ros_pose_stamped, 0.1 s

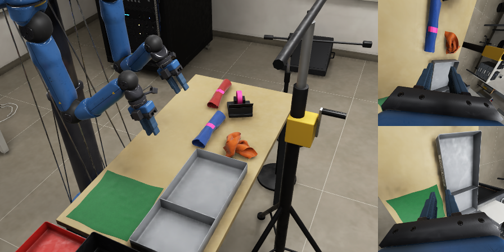R 469 -146 248, 34 0 -94, 94 0 34, 24. L 450 129 278, 53 0 -85, 85 0 53, 40. Base. Camera 1190 -1110 1165, -40 69 -60, 89 46 -6
right_pose: {position: {x: 0.4693, y: -0.1465, z: 0.2481}, orientation: {x: 0.695, y: 0.698, z: 0.124, w: 0.122}}
right_gripper: {position: 0.0236}
left_pose: {position: {x: 0.4497, y: 0.1294, z: 0.2782}, orientation: {x: 0.680, y: 0.681, z: 0.193, w: 0.194}}
left_gripper: {position: 0.0401}
base: {forward: 0.0000, left: 0.0000, turn_left: 0.000}

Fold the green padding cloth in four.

right_pose: {position: {x: 0.4693, y: -0.1462, z: 0.2483}, orientation: {x: 0.695, y: 0.698, z: 0.124, w: 0.122}}
left_pose: {position: {x: 0.4497, y: 0.1298, z: 0.2783}, orientation: {x: 0.680, y: 0.681, z: 0.193, w: 0.194}}
base: {forward: 0.0000, left: -0.0492, turn_left: 0.000}
